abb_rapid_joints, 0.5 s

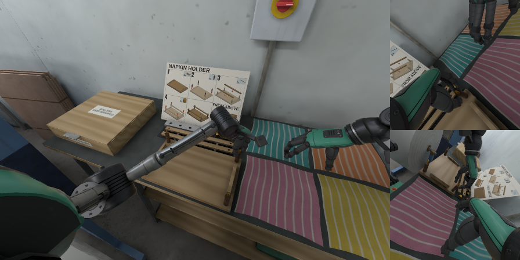R joints 54 39 -42 79 88 -82 -61, 534 -180 119, 1 0 -100, 9 100 0, 96, tips 15 -12 123, 21 106 124, 4 106 125, -13 107 122, -28 104 102. L joints 39 21 -42 100 26 -78 26, 527 35 89, -3 -2 -100, -94 35 2, 24, tips 15 -27 125, 24 -66 126, 6 -66 125, -10 -40 66, -21 -39 60. Torso joints 286. Base. Head 22 38. Camera 116 32 547, 68 30 -67, 37 -93 -3
T_ROB_R: MoveAbsJ [54.1,39.4,-41.9,79.2,88.3,-82.0,-60.7], vmax, fine, tool0;
T_ROB_R: g_MoveTo 96.0;
T_ROB_R: Set_thumb [15.0,-12.1,123.0];
T_ROB_R: Set_index [21.1,105.7,124.2];
T_ROB_R: Set_middle [4.0,106.4,125.3];
T_ROB_R: Set_ring [-12.5,106.7,121.6];
T_ROB_R: Set_little [-28.1,104.4,102.2];
T_ROB_L: MoveAbsJ [39.3,20.9,-42.3,100.3,25.6,-77.7,26.1], vmax, fine, tool0;
T_ROB_L: g_MoveTo 24.2;
T_ROB_L: Set_thumb [15.0,-27.1,124.7];
T_ROB_L: Set_index [23.8,-66.4,125.8];
T_ROB_L: Set_middle [5.7,-66.2,125.4];
T_ROB_L: Set_ring [-10.1,-40.1,65.9];
T_ROB_L: Set_little [-21.4,-38.9,59.8];
Set_torso [286.2];
Set_base [0.0,0.0,0.0];
Set_head [22.0,38.0];

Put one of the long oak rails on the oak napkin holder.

T_ROB_R: MoveAbsJ [54.1,39.5,-41.9,79.3,88.3,-82.0,-60.7], vmax, fine, tool0;
T_ROB_R: Set_thumb [14.9,-12.0,123.1];
T_ROB_R: Set_index [21.1,105.6,124.3];
T_ROB_R: Set_middle [3.9,106.3,125.3];
T_ROB_R: Set_ring [-12.6,106.7,121.6];
T_ROB_L: MoveAbsJ [40.0,26.2,-38.1,103.3,27.4,-80.4,28.7], vmax, fine, tool0;
T_ROB_L: g_MoveTo 23.6;
T_ROB_L: Set_thumb [15.2,-27.2,124.7];
T_ROB_L: Set_index [23.7,-66.0,125.3];
T_ROB_L: Set_middle [5.7,-65.7,125.3];
T_ROB_L: Set_ring [-10.1,-40.0,65.3];
T_ROB_L: Set_little [-21.2,-38.9,59.9];
Set_base [0.0,-0.2,0.0];
Set_head [22.2,37.8];
